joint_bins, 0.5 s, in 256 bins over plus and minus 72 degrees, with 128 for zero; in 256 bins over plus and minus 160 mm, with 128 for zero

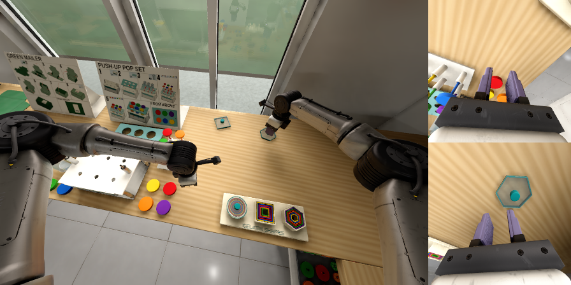R joints 88 26 -104 59 97 -76 -19, 674 -228 89, 0 1 -100, 78 -63 -1, 29. L joints 94 35 -109 124 84 -74 11, 400 111 102, 0 0 -100, -98 -21 0, 29. Torso joints 314. Base. Camera 230 7 630, 54 5 -84, 10 -100 0

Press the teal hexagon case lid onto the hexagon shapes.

120 116 131 97 129 128 112 80 128 128 128 128 128 128 128 78 128 128 128 128
